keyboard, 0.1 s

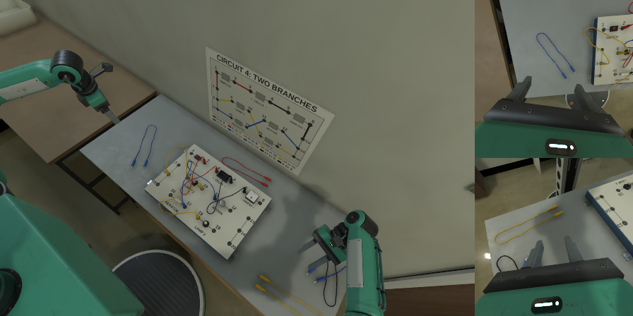R 281 802 119, -63 69 -35, -58 -12 81, 45. L -430 642 588, 14 98 11, 61 0 -79, 90. Base. Camera 898, 5 84 53, 100 -6 0

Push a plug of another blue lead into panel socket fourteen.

R> d14 f8 s5 k1
